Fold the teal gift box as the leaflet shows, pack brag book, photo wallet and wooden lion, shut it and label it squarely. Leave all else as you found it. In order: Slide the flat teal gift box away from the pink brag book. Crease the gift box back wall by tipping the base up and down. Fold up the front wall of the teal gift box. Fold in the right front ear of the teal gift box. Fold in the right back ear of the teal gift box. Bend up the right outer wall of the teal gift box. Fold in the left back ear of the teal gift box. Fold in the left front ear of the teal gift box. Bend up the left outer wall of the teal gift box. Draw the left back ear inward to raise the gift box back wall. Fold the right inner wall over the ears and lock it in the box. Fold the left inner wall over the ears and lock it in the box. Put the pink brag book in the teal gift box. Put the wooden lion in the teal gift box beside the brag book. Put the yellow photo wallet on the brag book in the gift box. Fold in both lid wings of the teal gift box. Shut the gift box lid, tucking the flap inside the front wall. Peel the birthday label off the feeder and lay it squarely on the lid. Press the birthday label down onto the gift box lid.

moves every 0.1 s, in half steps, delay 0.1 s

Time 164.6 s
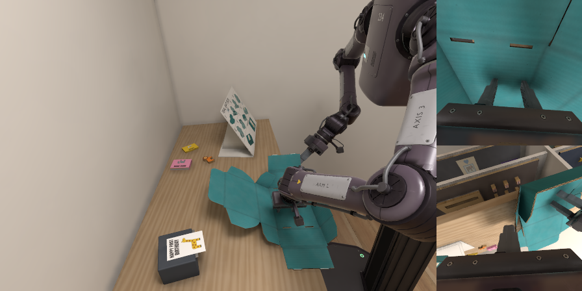C529 R569642446430568481494467406000e641559522 L545663405503590543400500506044e562564311

R492486418473494489500e477516491
R494500422475494491500e473522485
R495504452484496495500
R505498486
R537484510
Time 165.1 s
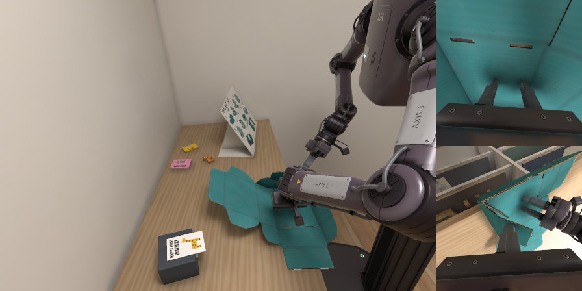C529 R567640429436568465494450413000e637563520 L545663405503590543400500506044e562564311

R563474521
R547480517
hold
hold
R496502502
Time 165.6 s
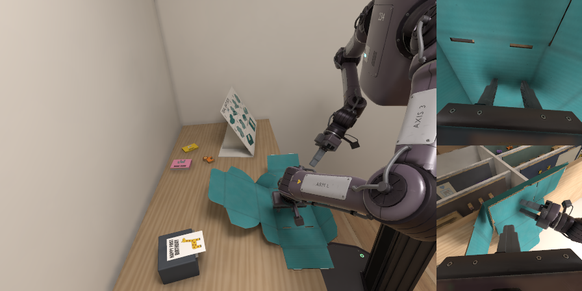C529 R577636432436568465494450414000e642558523 L545663405503590543400500506044e562564311

hold
hold
R474496471500500500540 L505484490498502500460
R451490443502500500540 L507440480498502500460
R449492443510498495540 L501404480500500502460
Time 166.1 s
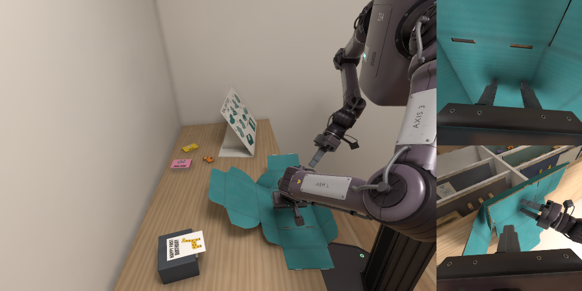C529 R572635428436568465494450414000e639563519 L546660403503591542400500507044e562561308

R464498458518498491540 L502400470500500502460
R475504475523498489535e456534468 L495414452
R479508487527496486500 L482434433
R479510491529496484500 L470452420
R478510493529496484500 L463470412
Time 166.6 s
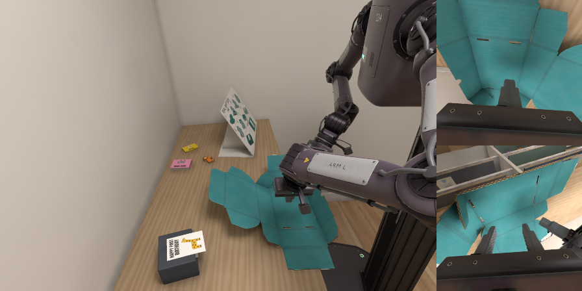C529 R563636419444580478493469405050e628573509 L543638390502591542400499507000e564543294

R478510495529496486500 L464496422500492508500
R480512495529498486500 L465520438501484516500
R480518495527498486500 L469536452501480522500
R478526495523496489500 L470546458499476526500
R478552497514498493500 L468550460500476528500
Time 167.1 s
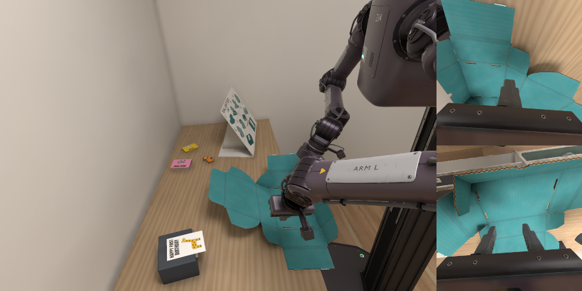C529 R556640418456590500493497400050e618580497 L532641372486590542401487494000e569534288

R476578499 L468550462500476528500
R476590501 L468550462500474528500
R478586501498500500500 L470548466499476526500
R488562501e497508476 L475542485499486516500
R498536500 L478536509
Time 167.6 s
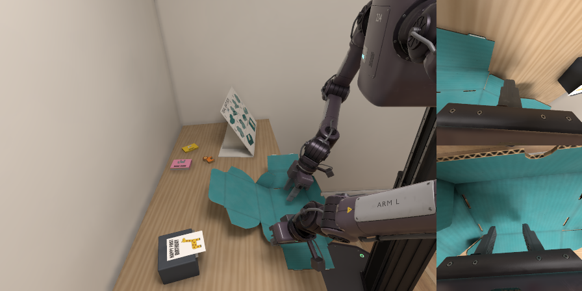C529 R549661417458591503493501400050e619584487 L523655361456583535410464474000e572542289

R500524502 L481534521
R502526504 L483532521
R502528504 L489520519500498500500e489524517
L499504516
L517480517
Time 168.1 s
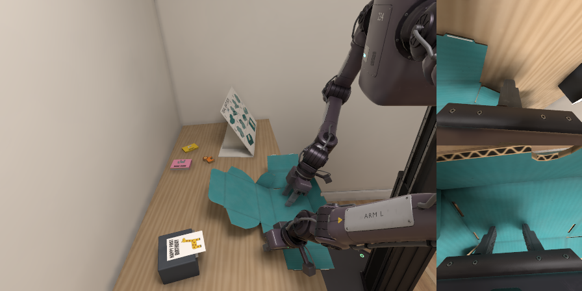C529 R549663417457590503494500400050e618584486 L519663366455582535411463472000e571550294

L535460522500502498500
L542454536502504494500
L543460552506504492500
L538472568511506489500
L522480569515504489500
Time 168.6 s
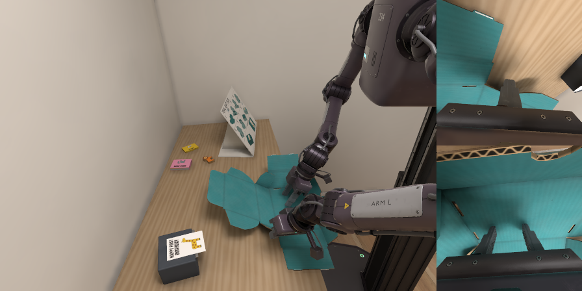C529 R549663417457590503494500400050e618585487 L528653374458583537410467473000e571546292

L510488570517504489500
L504502568519506489500
L493518562520504493500
L485528555518502497500
L488520533
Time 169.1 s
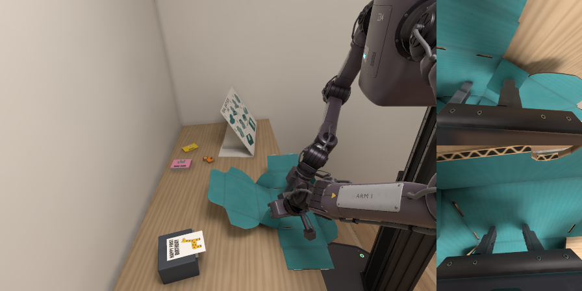C529 R549663417457590503494500400050e618585487 L529654392467579552406479472000e570555298

L496504504
L506482464490498503500
L516468429480496505500
L536464422482498505500
L556468433
